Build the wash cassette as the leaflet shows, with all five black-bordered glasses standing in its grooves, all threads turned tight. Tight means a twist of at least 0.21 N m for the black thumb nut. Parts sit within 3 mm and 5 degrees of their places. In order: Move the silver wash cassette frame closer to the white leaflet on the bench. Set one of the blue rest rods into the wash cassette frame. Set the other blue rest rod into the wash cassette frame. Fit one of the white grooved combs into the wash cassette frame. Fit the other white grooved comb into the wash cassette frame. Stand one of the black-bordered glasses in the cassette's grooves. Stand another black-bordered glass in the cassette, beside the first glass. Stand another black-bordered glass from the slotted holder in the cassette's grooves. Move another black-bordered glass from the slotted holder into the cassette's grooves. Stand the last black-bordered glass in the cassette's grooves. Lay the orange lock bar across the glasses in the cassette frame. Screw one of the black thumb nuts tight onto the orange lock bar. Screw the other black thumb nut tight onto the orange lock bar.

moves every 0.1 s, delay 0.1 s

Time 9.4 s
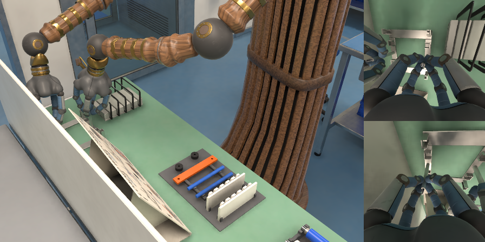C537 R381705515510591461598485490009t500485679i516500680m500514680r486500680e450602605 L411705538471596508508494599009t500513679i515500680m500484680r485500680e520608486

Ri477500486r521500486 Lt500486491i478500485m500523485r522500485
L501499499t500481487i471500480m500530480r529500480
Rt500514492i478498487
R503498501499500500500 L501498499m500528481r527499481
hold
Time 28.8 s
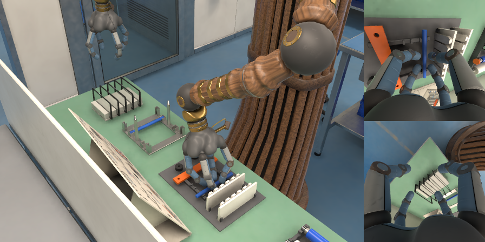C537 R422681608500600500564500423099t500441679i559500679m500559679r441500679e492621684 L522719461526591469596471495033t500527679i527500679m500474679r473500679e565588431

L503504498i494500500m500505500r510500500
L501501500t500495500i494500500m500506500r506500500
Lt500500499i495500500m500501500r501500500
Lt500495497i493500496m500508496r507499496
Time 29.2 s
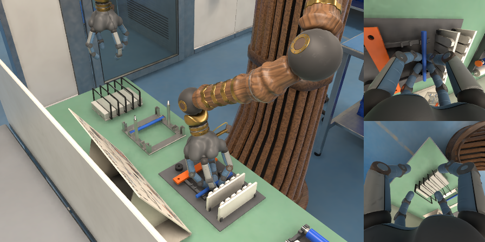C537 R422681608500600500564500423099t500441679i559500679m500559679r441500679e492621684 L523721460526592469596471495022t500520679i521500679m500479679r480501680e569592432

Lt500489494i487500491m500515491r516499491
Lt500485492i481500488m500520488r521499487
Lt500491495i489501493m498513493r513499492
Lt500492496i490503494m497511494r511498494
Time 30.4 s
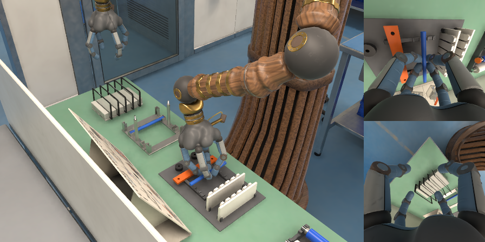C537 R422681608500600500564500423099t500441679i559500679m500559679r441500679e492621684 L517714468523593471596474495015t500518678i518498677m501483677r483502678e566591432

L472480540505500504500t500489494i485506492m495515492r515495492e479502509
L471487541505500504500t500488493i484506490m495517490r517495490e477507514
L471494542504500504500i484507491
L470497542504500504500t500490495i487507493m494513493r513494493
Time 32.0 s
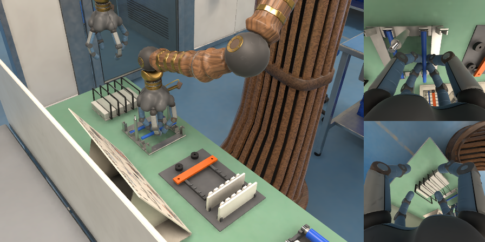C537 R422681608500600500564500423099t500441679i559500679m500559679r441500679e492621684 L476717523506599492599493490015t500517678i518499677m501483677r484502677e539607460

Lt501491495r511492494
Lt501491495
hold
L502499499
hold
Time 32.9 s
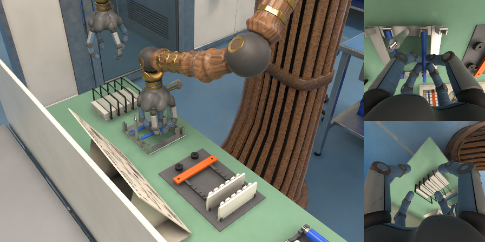C537 R422681608500600500564500423099t500441679i559500679m500559679r441500679e492621684 L476717523506600492599493489015t500518678i518499677m501482677r483501678e539607460

L501510500501500498500
L502511500
L502510500
L501508500
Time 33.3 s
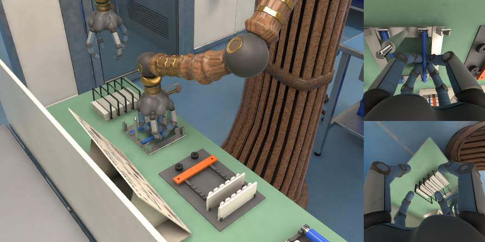C537 R422681608500600500564500423099t500441679i559500679m500559679r441500679e492621684 L476722523509599493599491489015t500518678i518499677m501482677r483501678e539608462

L501504500
L501501499
Lt501490494i488509493m491513493r513490492
Lt501489494i486510492m491514492r514490492
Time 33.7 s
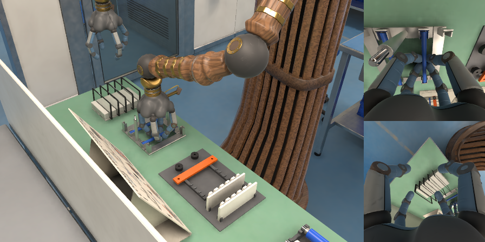C537 R422681608500600500564500423099t500441679i559500679m500559679r441500679e492621684 L476723523508599493599491489015t500518678i518499677m501483677r483501677e539609463

Lt501491495i488507494m493512494r512493494
L501500499t500497498i496503498m497504498r504498498
Lt500501500i501500500m500499500r499500500
Lt500501500i501500500m500499500r498500500
Lt500502500i502501500m499498500r498499500
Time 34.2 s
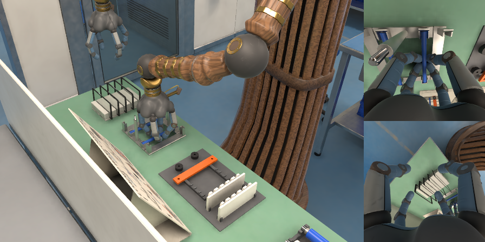C537 R422681608500600500564500423099t500441679i559500679m500559679r441500679e492621684 L476723523508599493599491489017t500519678i519498677m502482677r483502678e539609463

Lt500502500i502501500m499497500r497499500
Lt500504500i504501500m499495500r496499500
Lt500504500i504501500r496499500
Lt500505500m500498500
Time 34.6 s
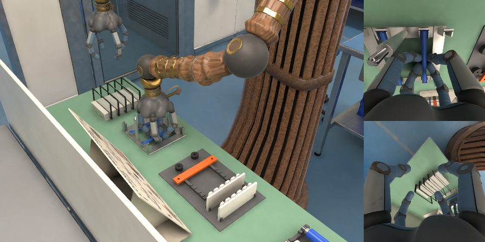C537 R422681608500600500564500423099t500441679i559500679m500559679r441500679e492621684 L476724523508599493599491489023t500521677i522499677m501478677r479502677e539609463

Li501500500r499500500
Lt500503501i499500500
hold
L502497500
L502490500t500502502e497495496
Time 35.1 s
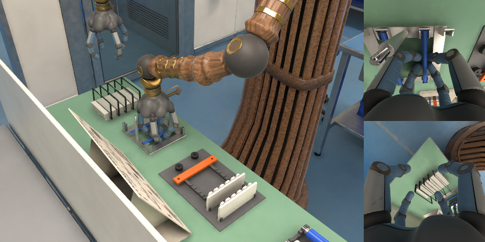C537 R422681608500600500564500423099t500441679i559500679m500559679r441500679e492621684 L476724523508599493599491489027t500524677i523499677m501477677r478501677e539609463

L501481499t500504502i504500501m499497501r495500501e497491492
L501471499t500503501i505500501m499496501r494499501e498489488
L503464498501500501500i505501501m499495501e501487484
L507460491e508484477
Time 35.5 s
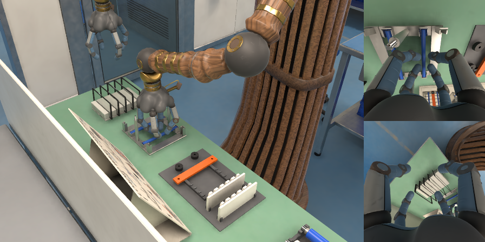C537 R422681608500600500564500423099t500441679i559500679m500559679r441500679e492621684 L476716523508599493599491489033t500528679i525499678m501475678r474501678e539606459

L515463482501499501500e516484473
L525478469502499501500e528486468
L532492460
L534499456501500500500
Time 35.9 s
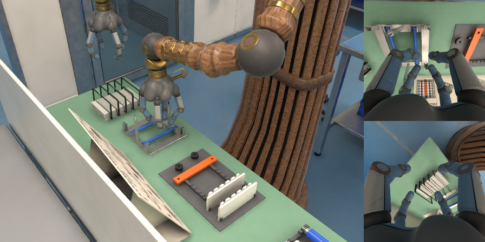C537 R422681608500600500564500423099t500441679i559500679m500559679r441500679e492621684 L482702515506600495599494490037t500528679i528500678m500472678r472500678e547599447

L534500456501500501500
L534500457501500501500i501500500e542484473
L534500457e540481475
L534500457501500500500e541481478
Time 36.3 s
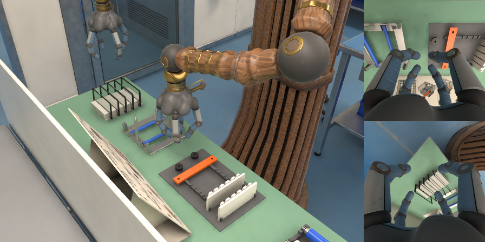C537 R422681608500600500564500423099t500441679i559500679m500559679r441500679e492621684 L495702499504600496599496490037t500528679i528500678m500472678r472500678e566594434

L534500457501500501500e543480480
L534501456501499501500e542480483
L534502457e541480486
L534503457501500500500e539480489
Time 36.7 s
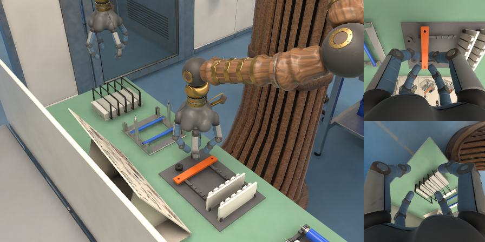C537 R422681608500600500564500423099t500441679i559500679m500559679r441500679e492621684 L511702477502600498599498490037t500528679i529500678m500472678r472500678e586585425

L533504458501500501500e537480491
L531506460
L528506465501500501500
L520503475
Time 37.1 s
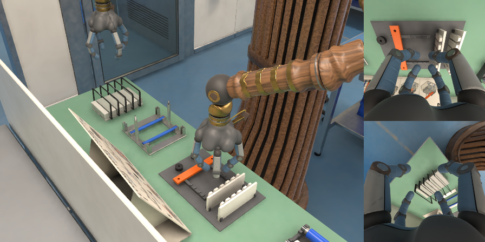C537 R422681607500600500564500423099t500441679i559500679m500559679r441500679e492622684 L526704459501600499600499490037t500528679i529500678m500472678r472500678e603577421

L513502485
L506501493
hold
hold
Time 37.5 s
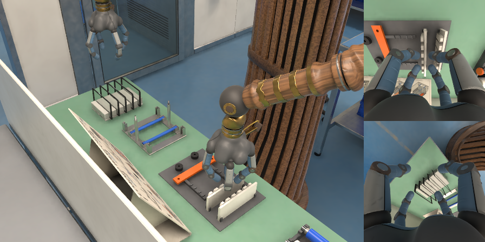C537 R422680607500600500564500423099t500441679i559500679m500559679r441500679e492621684 L532706451500600500600500490037t500528679i529500678m500472678r472500678e610573420

hold
hold
hold
L500499502
hold
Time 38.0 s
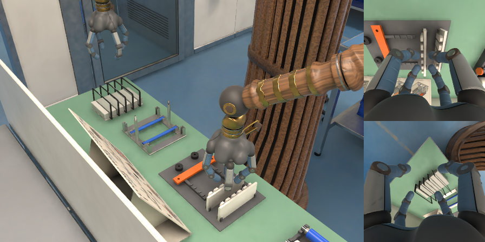C537 R422681607500600500564500423099t500441679i559500679m500559679r441500679e492621684 L532705451500600500600500490037t500528679i529500678m500472678r472500678e610573420

hold
L499506500
L498512500499499500500
L499514500
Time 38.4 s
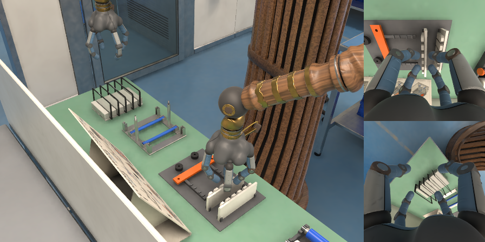C537 R422681608500600500564500423099t500441679i559500679m500559679r441500679e492621684 L531707451500600500600500490037t500528679i529500678m500472678r472500678e609574421

L500513500t500497500i498500500m500502500r502500500
L501508501t500492500i492500500m500507500r507500500
L501503501t500494500i494500500m500505500r505500500
L501501501t500495498i493500497m500507497r507500497
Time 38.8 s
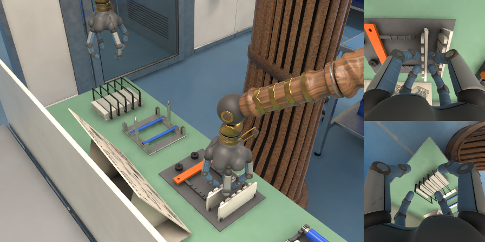C537 R422681607500600500564500423099t500441679i559500679m500559679r441500679e492621684 L531712451500600499600500491029t500523679i525500679m500475679r475500679e608578422

Lt500490494i485500492m500515492r515500492
Lt500484490i477500486m500523486r523500486
Li478501487m499521488r521499488
Li481503489m497519489r517497490
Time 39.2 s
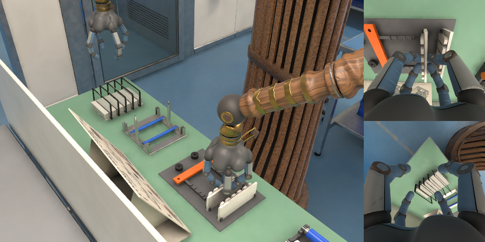C537 R422681607500600500564500423099t500441679i559500679m500559679r441500679e492621684 L531713451500600499600500491019t500519677i519497676m503481676r483503675e608579422

Li482505489m496518490
Lr516496491
Li482506489
L501497501
L500491501
L499483503i482507489m495518489r516495490e498489495
L494476510
